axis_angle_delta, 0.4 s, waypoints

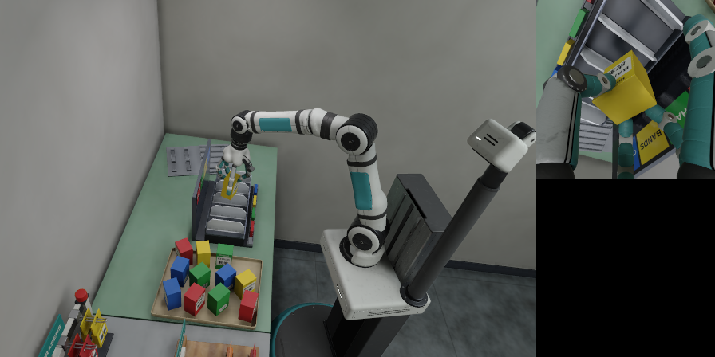R 481 -348 242, 9 -1 -100, 86 -51 9, 47, tips 0 -31 147, 89 -29 145, 18 26 146, -18 26 147, -93 -30 144. Base. Camera 654 774 1228, -21 -73 -65, -98 16 13

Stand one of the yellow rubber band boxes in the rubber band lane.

position: 1.6 -7.6 -2.3; rotation: -0.14 -0.05 0.99 18.0; gripper: 3.2; thumb: 0.0 0.8 -0.3; index: -0.1 0.0 0.0; middle: -0.3 -0.6 -0.2; ring: 0.4 -0.6 -0.3; little: 0.3 0.1 0.1
